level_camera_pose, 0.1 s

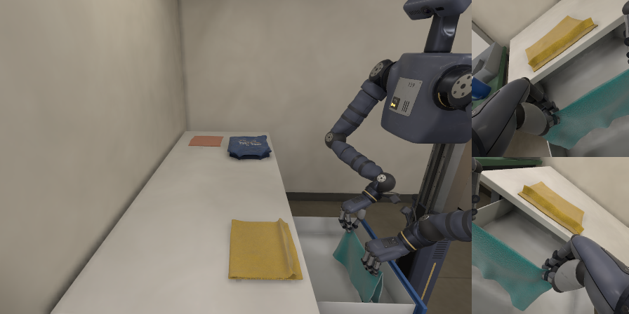R 443 642 839, -8 99 -12, -99 -9 -5, 0, tips 15 37 124, 22 52 126, 3 51 124, -12 47 122, -27 49 109. L 436 643 656, -7 99 12, 99 8 -9, 1, tips 16 -35 125, 22 -51 126, 3 -51 125, -13 -47 122, -28 -49 109. Base. Camera 1487, 0 38 93, 100 0 0
R611661460492599488401491495000t500500500i500500500m500500500r500500500l500500500 L609661414493599512599508491001t500500500i500500500m500500500r500500500l500500500 B500500500

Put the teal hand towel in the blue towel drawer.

R610661460491599488401491494000t506543474i496472485m502491494l499500500 L609661414492599512599509491000t506453473i496528484m502513492
